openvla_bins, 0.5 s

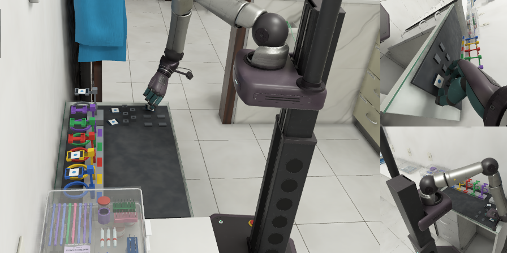R -164 -83 1942, -56 72 40, 5 52 -86, 25, tips 17 19 106, 17 74 108, 7 43 74, -10 41 66, -22 39 60. Base. Camera 1812, 9 -84 -54

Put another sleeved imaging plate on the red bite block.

127 132 129 128 127 129 65 128 128 128 128 128 128 128 128 128 128 128 128 128 128 128 128 128 128
